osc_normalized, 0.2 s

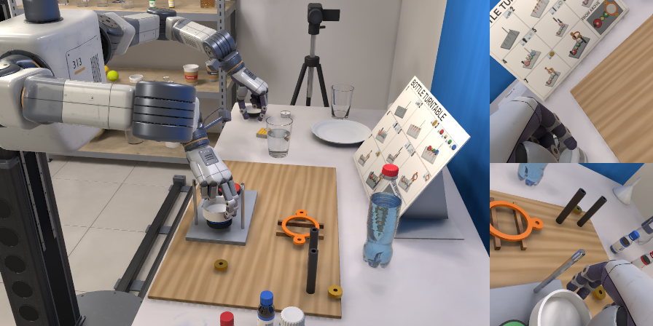R 436 -68 84, 0 1 -100, 72 -69 -1, 74, tips 15 3 124, 24 93 126, 6 92 125, -10 43 56, -22 42 51. L 470 308 152, 0 0 -100, -99 14 0, 14, tips 15 -26 124, 15 -68 126, 6 -43 74, -9 -40 66, -21 -39 59. Camera 632 -1004 689, -13 88 -46, 99 14 0

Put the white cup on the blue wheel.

[0.063, -0.031, 0.153, 0.000, 0.001, 0.046, -0.71, 0.000, -0.009, 0.001, 0.000, 0.000, 0.000, 0.000, 0.000, 0.000, 0.000, -0.011, 0.020, 0.000, -0.010, 0.020, 0.000, 0.000, 0.000, 0.000, 0.000, 0.000, 0.70, 0.000, 0.000, 0.000, 0.000, 0.000, 0.000, 0.000, 0.000, 0.000, 0.000, 0.000, 0.000, 0.000, 0.000, 0.000]
